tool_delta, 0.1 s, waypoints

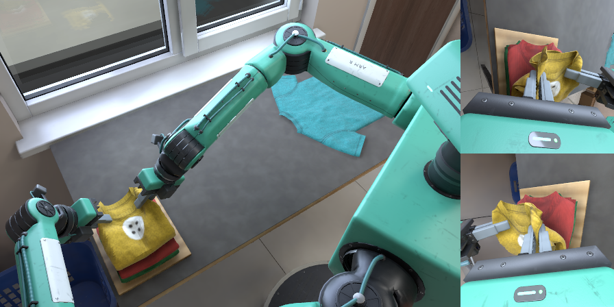R -213 809 509, -57 80 -17, 62 56 55, 7. L -297 809 455, 37 80 47, 75 -55 36, 6. Base. Camera 921, 1 77 64, 100 -2 0

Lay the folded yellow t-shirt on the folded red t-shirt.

R504513519502491507499 L504486520497491494501 B501500500
